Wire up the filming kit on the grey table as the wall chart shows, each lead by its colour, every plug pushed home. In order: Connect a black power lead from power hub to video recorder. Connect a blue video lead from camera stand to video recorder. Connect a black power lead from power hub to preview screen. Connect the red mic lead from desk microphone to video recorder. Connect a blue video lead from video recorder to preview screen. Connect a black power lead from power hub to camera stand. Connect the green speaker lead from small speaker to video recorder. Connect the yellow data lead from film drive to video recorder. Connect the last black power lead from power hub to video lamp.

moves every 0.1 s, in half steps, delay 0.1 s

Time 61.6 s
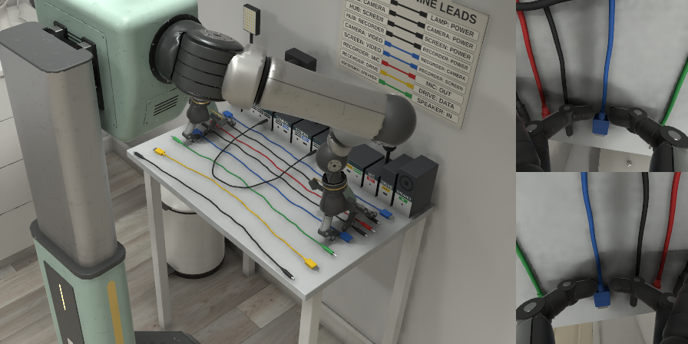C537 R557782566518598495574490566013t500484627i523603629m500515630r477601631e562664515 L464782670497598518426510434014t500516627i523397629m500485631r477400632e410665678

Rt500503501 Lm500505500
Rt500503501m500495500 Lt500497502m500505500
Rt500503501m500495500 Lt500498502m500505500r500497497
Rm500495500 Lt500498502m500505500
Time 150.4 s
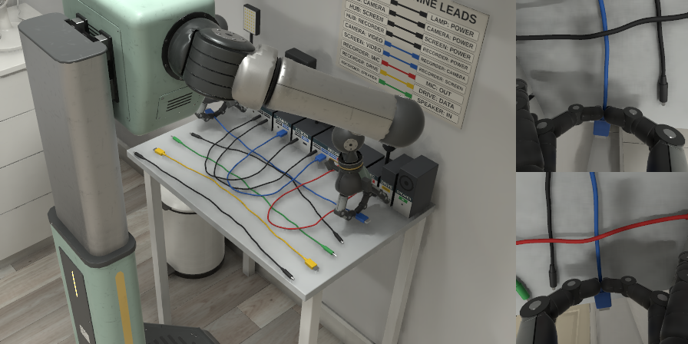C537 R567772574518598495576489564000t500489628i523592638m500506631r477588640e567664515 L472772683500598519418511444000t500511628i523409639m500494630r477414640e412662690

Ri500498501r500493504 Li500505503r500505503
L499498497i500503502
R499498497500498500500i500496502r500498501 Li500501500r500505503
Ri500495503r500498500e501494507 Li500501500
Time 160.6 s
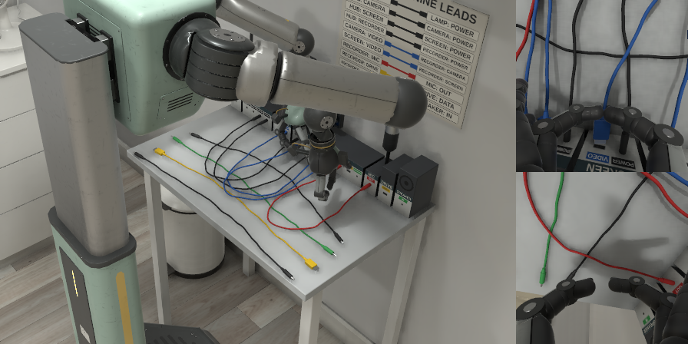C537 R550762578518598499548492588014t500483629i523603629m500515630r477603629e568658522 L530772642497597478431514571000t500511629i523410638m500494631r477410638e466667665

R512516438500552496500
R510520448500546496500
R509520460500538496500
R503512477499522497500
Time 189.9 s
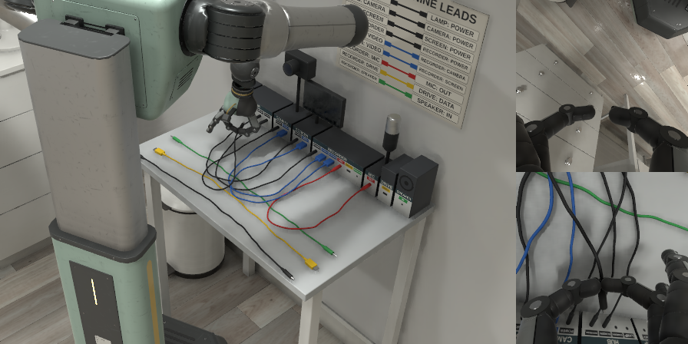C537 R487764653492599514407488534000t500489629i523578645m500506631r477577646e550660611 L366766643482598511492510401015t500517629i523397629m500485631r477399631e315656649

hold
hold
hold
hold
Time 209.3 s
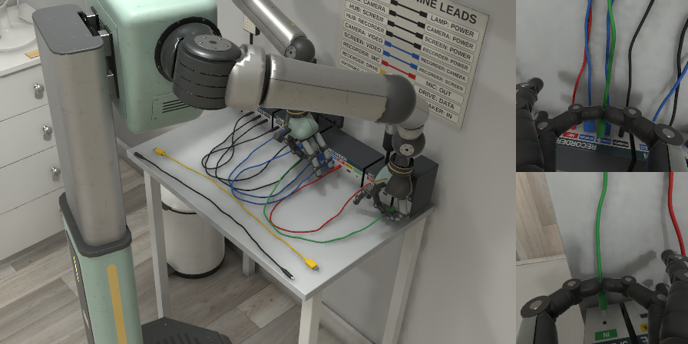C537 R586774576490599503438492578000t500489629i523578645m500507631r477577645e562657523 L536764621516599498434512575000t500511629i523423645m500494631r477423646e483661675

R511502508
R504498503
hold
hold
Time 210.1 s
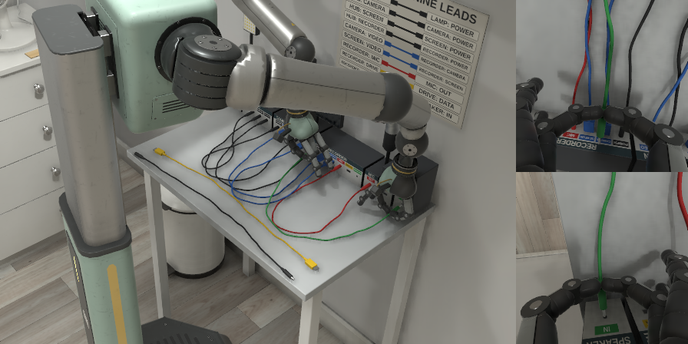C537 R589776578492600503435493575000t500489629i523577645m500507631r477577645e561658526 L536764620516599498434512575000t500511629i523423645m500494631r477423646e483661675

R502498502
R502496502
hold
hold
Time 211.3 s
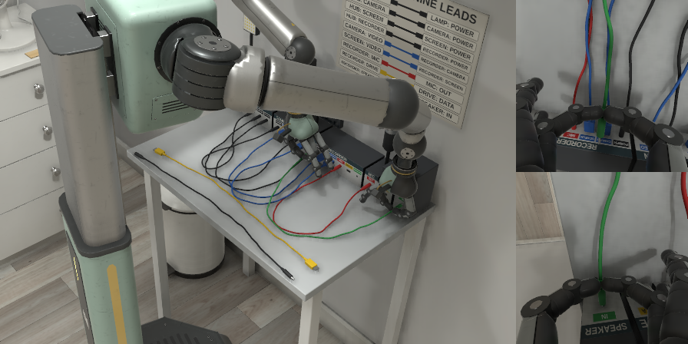C537 R591774580499599512432490573000t500489630i523577645m500507632r477578645e563657519 L536764620516599498434512575000t500511629i523423645m500494631r477423646e483661675

R512492514t500514491
R513492517502500498500
R515490519
R515492517
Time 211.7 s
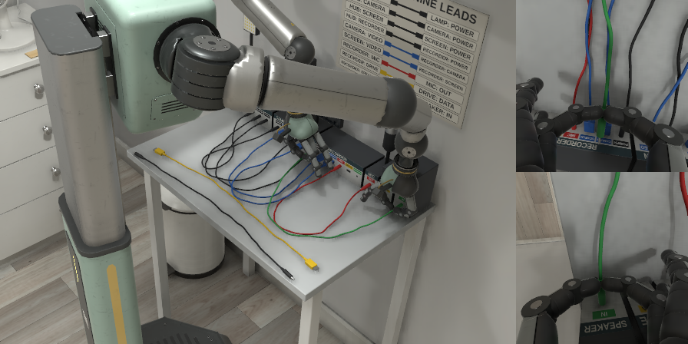C537 R592774581498599512432490573000t500489630i523577645m500507632r477578645e562657520 L536764620516599498435512575000t500511629i523423645m500494631r477423646e483661675

R513492517
hold
R508492510
R501494504
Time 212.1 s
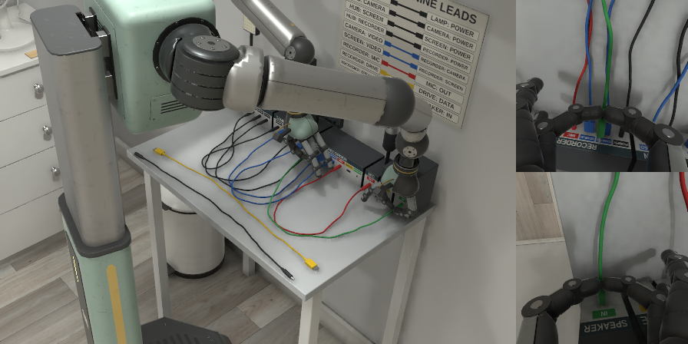C537 R592774581498599512432490573000t500490630i523577645m500507632r477578645e562658521 L536764620516599498435512575000t500511629i523423645m500494631r477423646e483661675

R498496500
R494496497
hold
Rt500513491m500480486
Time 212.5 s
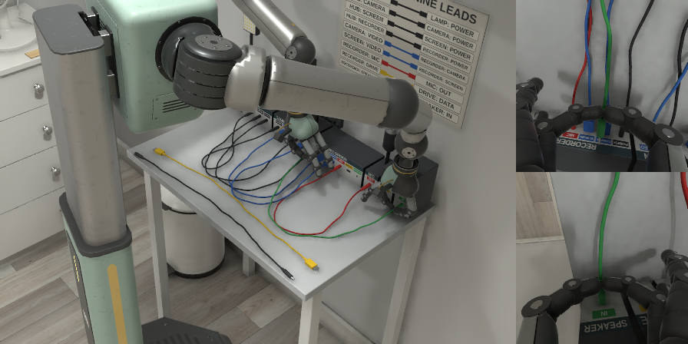C537 R592774581499599513432490573000t500490630i523577645m500507632r477578645e563657519 L536764621516599498434512574000t500511629i523423645m500494631r477423646e483661675

Rt500512492m500482487r500499500
Rm500481486
Rt500513491r500501500
Rt500509493i500507497m500486489r500507497
Rt500500497i500516491m500499496r500517491
Rt500494499m500507498r500518489
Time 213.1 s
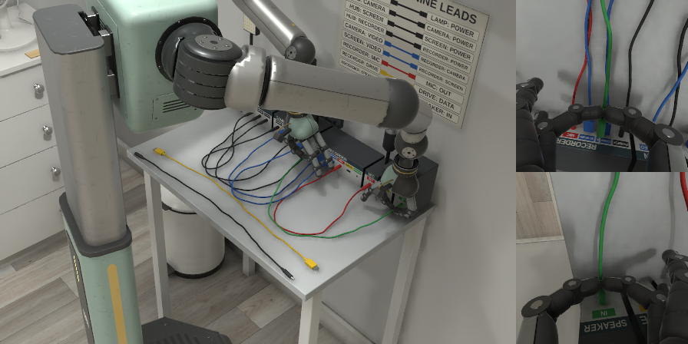C537 R592774581499599513432490573000t500489630i523583643m500507632r477583643e563657519 L536764621516599498434512575000t500511629i523423645m500494631r477423646e483661675

Rt500494499i500516490m500509499r500516489
R496498497t500494499i500512491m500509500r500512491
Rt500497500i500510492m500505501r500508494
Rm500501500r500505496
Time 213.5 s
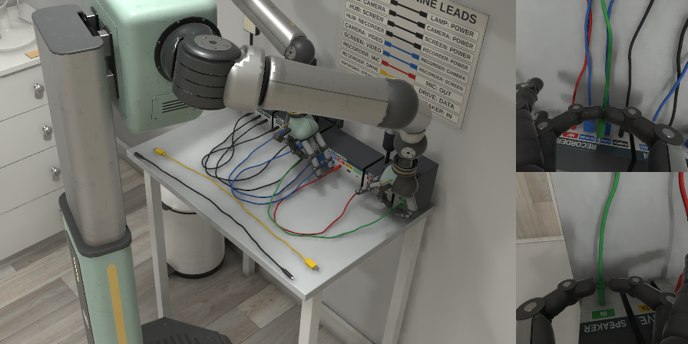C537 R592774580499599513432490573014t500483629i523600632m500515630r477601630e563657519 L536764620516599498434512575000t500511629i523423645m500494631r477423646e483661675

R498496500
R494480497i500501499
R490464490r500501499
R475454479500502500500
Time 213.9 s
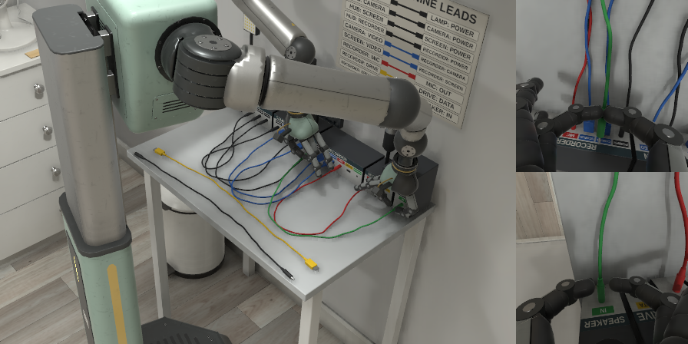C537 R591770580499599513432490573015t500483629i523602629m500515630r477601631e563655516 L536764621516599498434512575000t500511629i523423645m500494631r477423646e483661675

R460454466500508500500e509466451
R452460461500526500500
R447470458500544500500
R445480455498552498500
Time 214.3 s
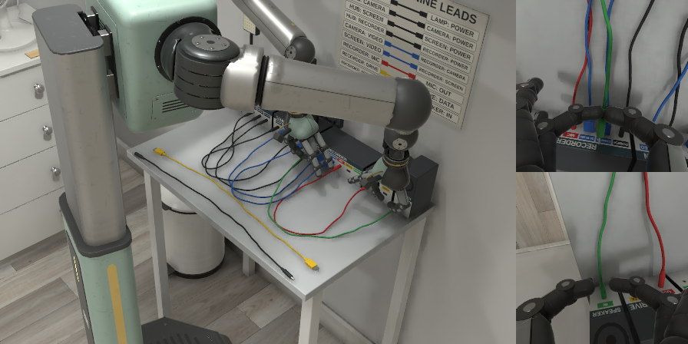C537 R582762572502599513447490584015t500483629i523602629m500515630r477601631e564649502 L536764620516599498434512575000t500511629i523423645m500494631r477423646e483661675

R445484457498554498500 L500498498500500502500
R445488457500554498500 L515498484497500506500
R445492455500554498500e493504462 L533498465492498511500
R445496455498552498500 L555500445487498518500
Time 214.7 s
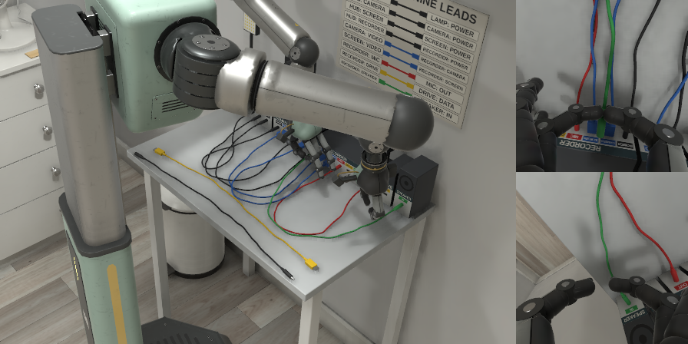C537 R570760562509599511485491598015t500483629i523602629m500515630r477601631e563650491 L539764617512599495434512574000t500511629i523423645m500494631r477423646e487661671

R445498457498552498500 L573506434483498523500
R448502460500550498500 L576518441485498524500e574506386
R454502463500546498500 L571528456488498518500e569496379
R450502464498546500500 L563530477492498511500t500493496i500499500m500513492r500499499e551496388
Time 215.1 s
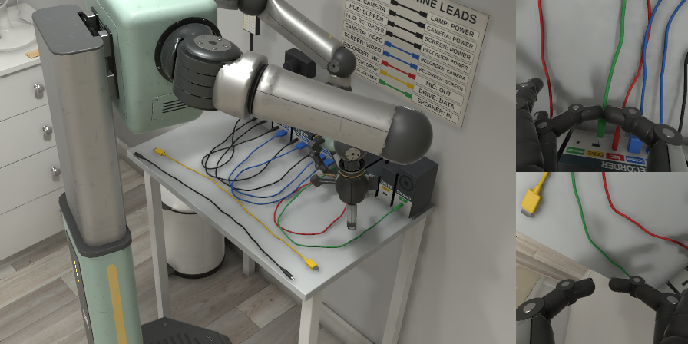C537 R559760553514599506522490597015t500483629i523602629m500515630r477601631e561653485 L555768604494599484431507572000t500511629i523423645m500494631r477423646e502663648

R446504461498550498500 L545530498t500491494m500514490e528514414
R444506461498552498500 L524522511t500490494m500516489
R444508461498552498500 L504510509t500489493m500518487
R445512459498554498500 L499502504t500490493i500501501m500517488
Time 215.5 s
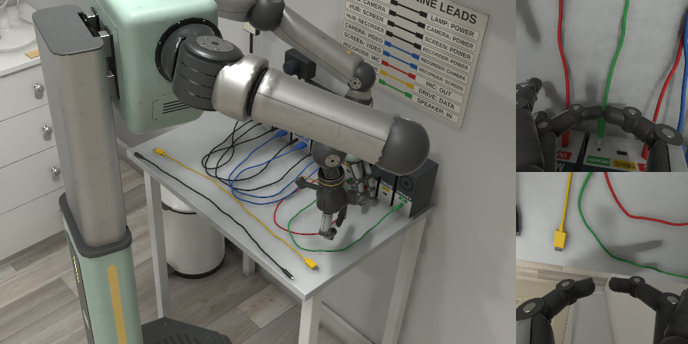C537 R549761546516599501553490584015t500483629i523602629m500515630r477601631e560656484 L562773604493598483430507571000t500511629i523422645m500494631r477422645e505665637

R445514459498554498500 L498500502500500498500t500493496i500502501m500511493r500502501
R452518463498550498500e496522509 Lt500494496i500501501r500501501
R461520470498542498500e498520512
R475516483500528498500
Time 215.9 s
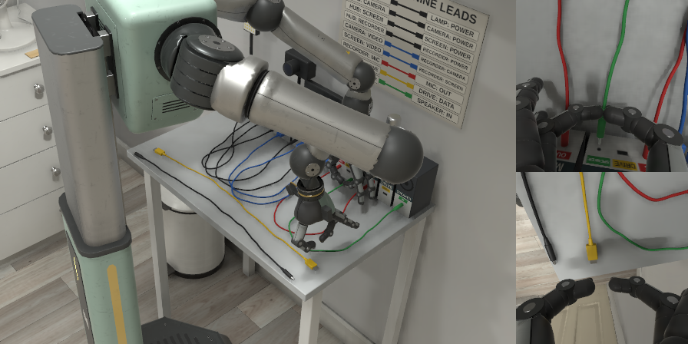C537 R538766536517598493583490555015t500483629i523602629m500515630r477601631e558662485 L562773604493598483431508572000t500511629i523423646m500494632r477423646e505665636

R487508494
R496500499500504500500
hold
hold
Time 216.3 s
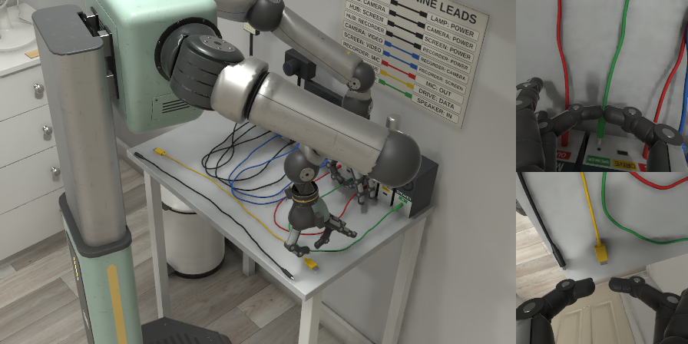C537 R537767535517598492586489550015t500483629i523602629m500515630r477601631e558663485 L562773604493598483431508572000t500511629i523423646m500494632r477423646e505665636

hold
hold
R497498504 L494496501
L493496503
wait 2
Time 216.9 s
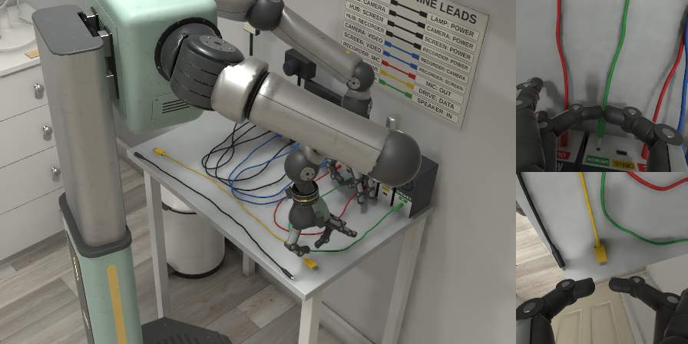C537 R537767536517598492586489550015t500483629i523602629m500515630r477601631e558663485 L562773604493598483430508571000t500511629i523423646m500494632r477423646e505665637

L496498499
hold
L499500504500502500500
L504500509500504500500
L504500509
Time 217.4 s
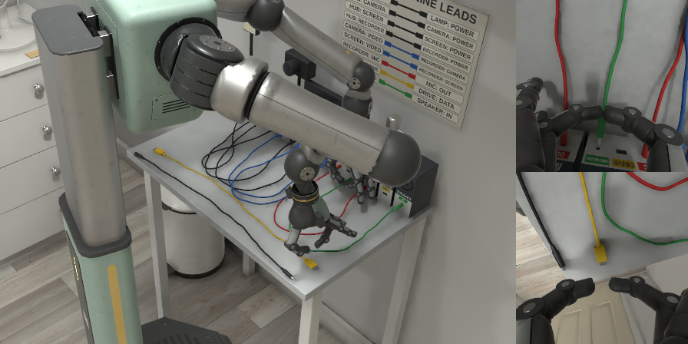C537 R537767536517598492586489550015t500483629i523602629m500515630r477601631e558663485 L563773605493598483432508573000t500511629i523423646m500494632r477423646e505665636

L501500506
L499500504
L501500504
L501500504
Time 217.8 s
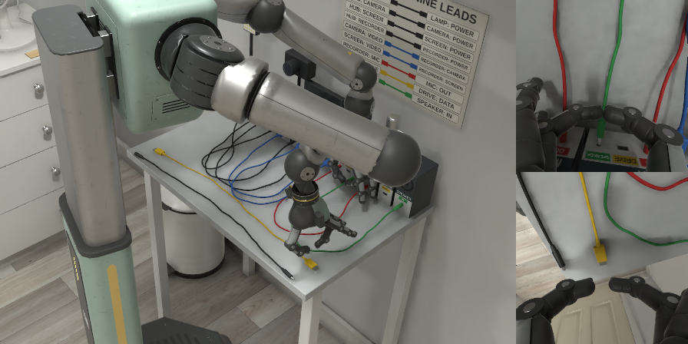C537 R537767536517598492586489550015t500483629i523602629m500515630r477601631e558663485 L564774606493598483432508573000t500511629i523423646m500494632r477423646e506665635

L501498504
hold
L497496504t500493496i500499499m500512493r500499499
Lt500492495m500514491
Lt500491494m500515489
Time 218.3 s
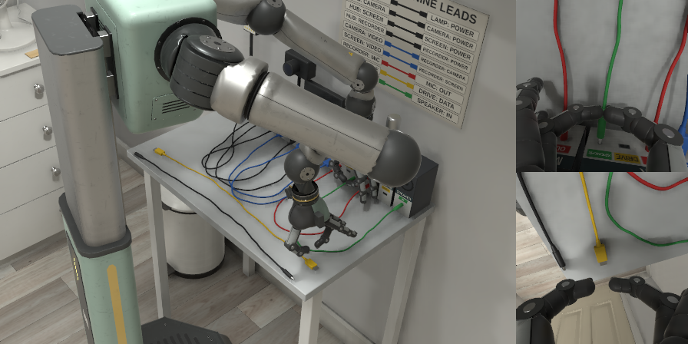C537 R537767536517598492586489550015t500483629i523602629m500515630r477601631e558663485 L564774606493598483432508573000t500511629i523423645m500494632r477423646e506665633

L497498504502500498500t500489493m500518487
L497498506508502491500t500488492m500520486
L497496506513504482500t500487491m500521484
L497494506516504479500
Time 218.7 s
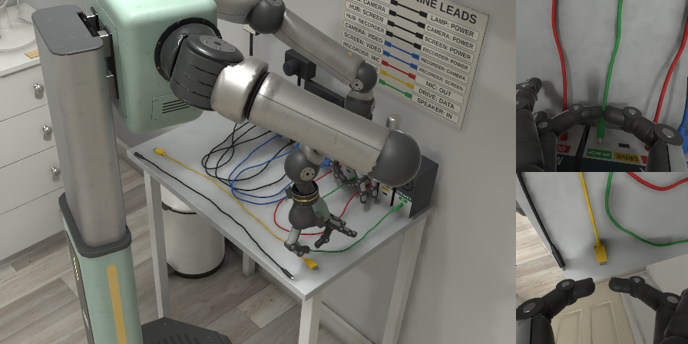C537 R537767535517598492586489550015t500483629i523602629m500515630r477601631e558663485 L564774606497599487433508574000t500511629i523422645m500494632r477422645e505664639

L499494506514504478500
L503494507509502485500
L508494510
L510494512
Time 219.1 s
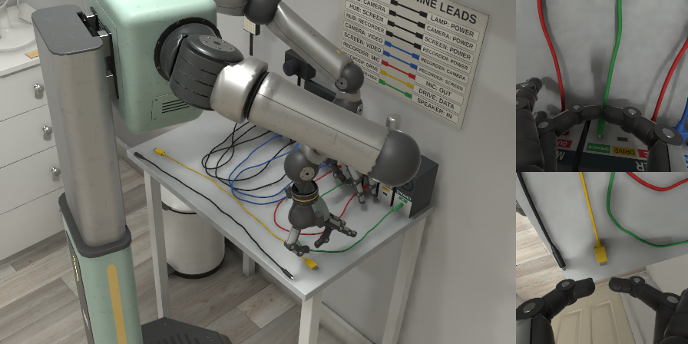C537 R536767536517598492586489550015t500483629i523602629m500515630r477601631e558663485 L565774607509599495436510576000t500511629i523422645m500494632r477422645e503664644

L510494514
L511494516
L513494519
L514494521
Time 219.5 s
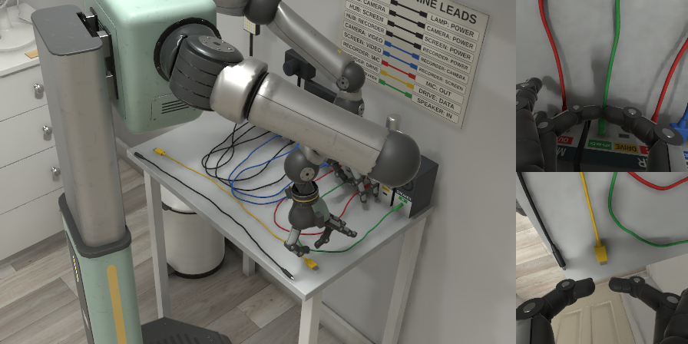C537 R536767535517598492586489550015t500483629i523602629m500515630r477601631e558663485 L565773608508599495436510576000t500511630i523422645m500494632r477422645e503664643

L516494523
L516494523
hold
L506496511
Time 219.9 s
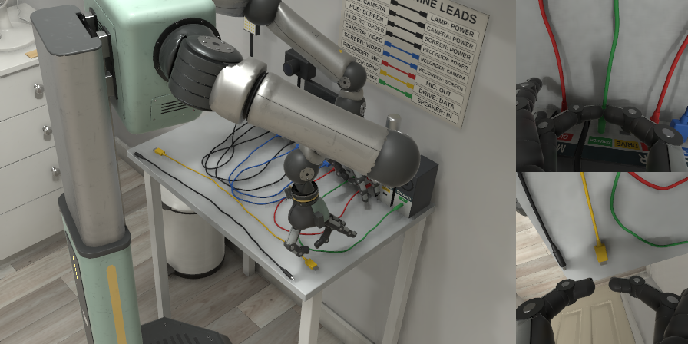C537 R537767535517598492586489550015t500483629i523602629m500515630r477601631e558663485 L566774608508599494436510576000t500511630i523422645m500494632r477422645e504664642

L501498504
L496498501
L493500497
hold
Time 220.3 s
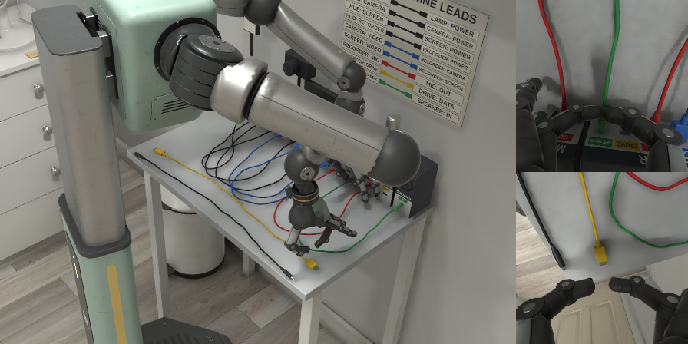C537 R537767536517598492586489550015t500483629i523602629m500515630r477601631e558663485 L566774608509599495436510576000t500511630i523422645m500494632r477422645e503664643

Lt500487492i500501500m500520486r500501500
Lt500491495i500502501m500514491r500502501
Lt500490494i500501501m500515489r500501500
Li500499500m500516488r500499500
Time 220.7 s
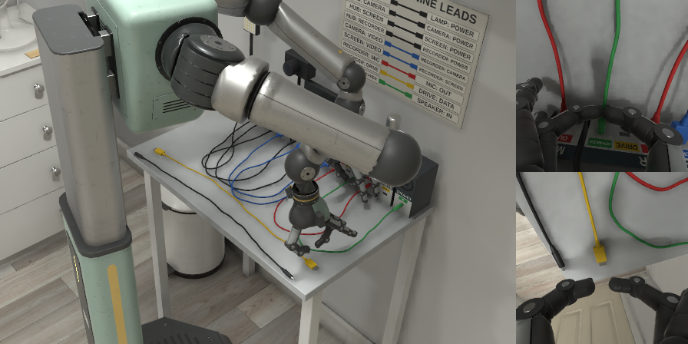C537 R537767536517598492586489550015t500483629i523602629m500515630r477601631e558663485 L566774608509599495435510576000t500511630i523423645m500494632r477423645e503664643

Lt500494495i500493497m500511492r500493497
Lt500501498i500486492m500500496r500486493
Lt500505499i500482490m500492498r500483490
Lt500506500i500484489m500491499
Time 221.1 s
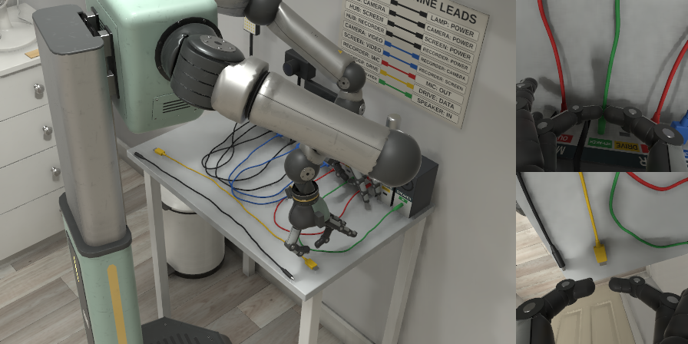C537 R537767536517598492586489550015t500483629i523602629m500515630r477601631e558663485 L566774608509599495436510576002t500512629i523411639m500492630r477412640e503664643

Lt500506500i500487490m500491500r500487491
Lt500503500i500495496m500496500r500490492
Li500493494m500499500
L496496499i500494495
